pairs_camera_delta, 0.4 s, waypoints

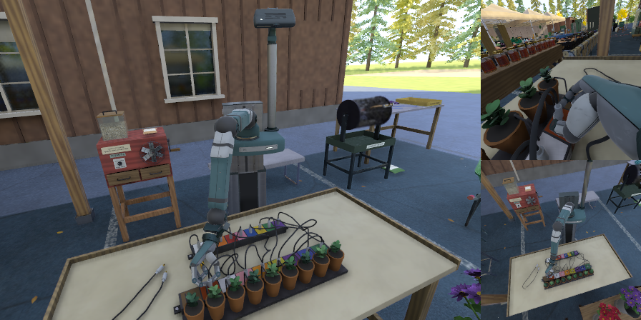R -99 406 757, 41 83 -39, -87 22 -45, 3, tips 18 33 107, 18 57 109, 6 45 61. Base. Camera 712, -5 -93 -37

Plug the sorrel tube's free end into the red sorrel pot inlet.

position x=-3 y=+5 z=+4 rotation rx=+0.0 ry=+0.5 rz=+0.2 grip=-3 thumb thumb_x=+0 thumb_y=+9 thumb_z=-6 index index_x=+3 index_y=-13 index_z=-9 middle middle_x=+0 middle_y=+0 middle_z=+1 | base forward=+0 left=+0 turn_left=+0.0
